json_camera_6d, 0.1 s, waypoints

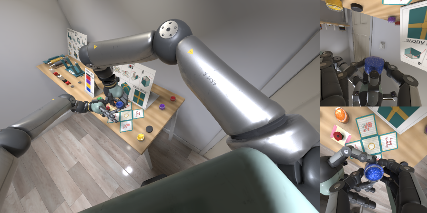R -239 -13 626, -1 62 78, 100 -3 4, 42, tips 0 -30 144, 23 20 145, 0 30 147, -23 20 145. L -245 -5 633, 100 -4 4, -5 -78 63, 40, tips 0 31 144, 23 -95 135, 0 -27 146, -23 -94 136. Base. Camera 655, 0 -63 -78
{"right": {"position": [-0.239, -0.013, 0.626], "rotation": [-0.049, -0.784, 0.619, 0.999, -0.031, 0.040], "gripper": 0.042, "thumb": [0.000, -0.030, 0.144], "index": [0.023, 0.020, 0.145], "middle": [0.000, 0.030, 0.147], "ring": [-0.023, 0.020, 0.145]}, "left": {"position": [-0.245, -0.005, 0.633], "rotation": [-0.004, 0.627, 0.779, -0.054, -0.778, 0.626], "gripper": 0.040, "thumb": [0.000, 0.031, 0.144], "index": [0.023, -0.095, 0.135], "middle": [0.000, -0.027, 0.146], "ring": [-0.023, -0.094, 0.136]}, "base": [0.000, 0.000, 0.000]}

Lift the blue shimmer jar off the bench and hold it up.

{"right": {"position": [-0.238, -0.013, 0.626], "rotation": [-0.040, -0.780, 0.624, 0.999, -0.024, 0.035], "gripper": 0.043, "thumb": [0.000, -0.031, 0.145], "index": [0.023, 0.021, 0.145], "middle": [0.000, 0.031, 0.147], "ring": [-0.023, 0.021, 0.145]}, "left": {"position": [-0.246, -0.005, 0.633], "rotation": [-0.016, 0.620, 0.784, -0.053, -0.784, 0.619], "gripper": 0.025, "thumb": [0.000, -0.002, 0.131], "index": [0.023, -0.088, 0.139], "middle": [0.000, 0.023, 0.117], "ring": [-0.023, -0.089, 0.139]}, "base": [0.000, 0.000, 0.000]}
